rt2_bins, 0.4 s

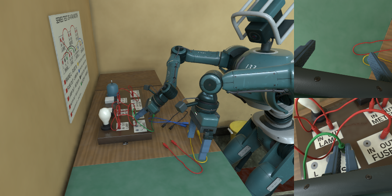R 608 -78 72, 76 -17 -63, -21 -98 0, 11. L 443 358 174, 19 0 -98, 0 -100 0, 110. Base. Camera 641 956 595, -8 -92 -38, -99 10 -5

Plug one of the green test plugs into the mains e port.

0 127 128 123 128 128 128 255 128 128 128 128 128 128 0 128 128 128
